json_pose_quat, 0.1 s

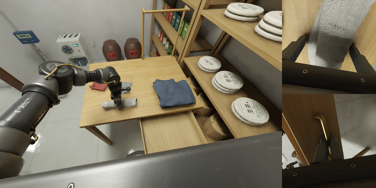R 109 -262 714, 84 0 -54, -54 -1 -84, 8. L 549 89 817, -1 0 -100, -100 0 1, 98. Base. Head -9 54. Camera 124 -11 1503, 58 -9 -81, -15 -99 0
{"right": {"position": [0.109, -0.262, 0.714], "rotation": [0.337, -0.623, 0.617, -0.343], "gripper": 0.008}, "left": {"position": [0.549, 0.089, 0.817], "rotation": [0.002, 0.708, -0.706, -0.004], "gripper": 0.098}, "base": [0.000, 0.000, 0.000], "head": [-0.149, 0.949]}

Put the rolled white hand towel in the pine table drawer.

{"right": {"position": [0.103, -0.260, 0.714], "rotation": [0.338, -0.623, 0.620, -0.338], "gripper": 0.000}, "left": {"position": [0.548, 0.090, 0.817], "gripper": 0.095}, "head": [-0.151, 0.949]}
